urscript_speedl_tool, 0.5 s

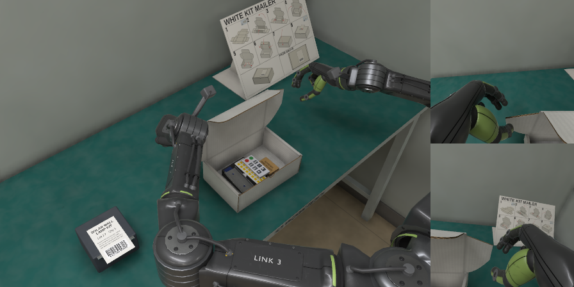R 252 765 967, -51 85 11, -28 -28 92, 33, tips 15 23 124, 24 71 125, 6 71 125, -10 40 66, -21 39 59. L -77 764 776, 28 86 42, 84 -1 -54, 34, tips 15 -22 125, 24 -71 125, 6 -71 125, -10 -40 67, -22 -39 60. Base. Camera 989, 0 71 70, 100 0 0

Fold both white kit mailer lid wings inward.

speedl(in_tool([0.035, 0.089, 0.043, 0.48, 0.07, 0.25]), a=5) # right
rq_move(166) # right
set_thumb([0.000, 0.000, 0.000]) # right
set_index([0.000, 0.000, 0.000]) # right
set_middle([0.000, 0.000, 0.000]) # right
set_ring([0.000, 0.000, 0.000]) # right
set_little([0.000, 0.000, 0.000]) # right
speedl(in_tool([-0.001, -0.001, 0.001, 0.00, 0.00, 0.00]), a=5) # left
rq_move(165) # left
set_thumb([0.000, 0.000, 0.000]) # left
set_index([0.000, 0.000, 0.000]) # left
set_middle([0.000, 0.000, 0.000]) # left
set_ring([0.000, 0.000, 0.000]) # left
set_little([0.000, 0.000, 0.000]) # left
set_base([0.000, 0.000, 0.000])
